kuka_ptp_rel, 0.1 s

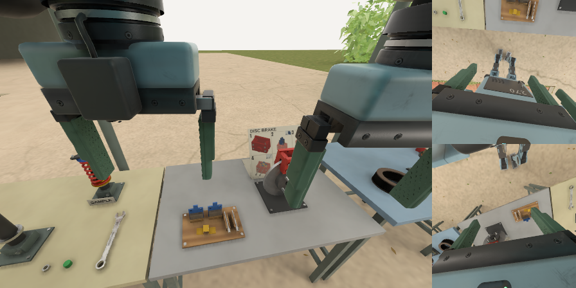R joints 151 39 -84 120 -42 101 -93, 262 -143 548, 0 0 -100, 0 100 0, 110. L joints 151 26 -86 108 -44 99 -93, 289 71 562, 0 0 -100, 0 -100 0, 110. Torso joints 479. Base. Camera 151 0 681, 84 0 -54, 0 -100 0

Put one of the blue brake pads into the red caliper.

R: PTP_REL {A1 0.01, A2 -0.18, A3 -0.02, A4 -0.09, A5 0.00, A6 -0.03, A7 0.06}
L: PTP_REL {A1 -0.02, A2 0.17, A3 0.01, A4 0.10, A5 -0.01, A6 0.01, A7 -0.05}
SET_base({forward 4.2, left -15.0, turn_left 1.19})
